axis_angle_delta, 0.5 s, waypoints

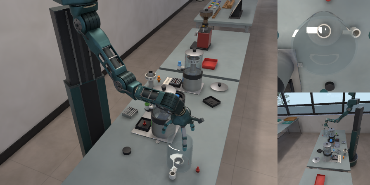R 559 189 195, 0 0 -100, 2 -100 0, 148, tips 0 -85 153, 73 42 152, -73 42 152. Base. Camera 1189 -436 1008, -71 45 -54, 57 82 -5

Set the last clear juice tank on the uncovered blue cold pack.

position: 0.1 0.0 -2.4; rotation: -0.16 0.44 -0.88 0.6; gripper: 14.3; thumb: 0.0 0.5 0.0; index: -0.5 -0.3 0.0; middle: 0.5 -0.3 0.0
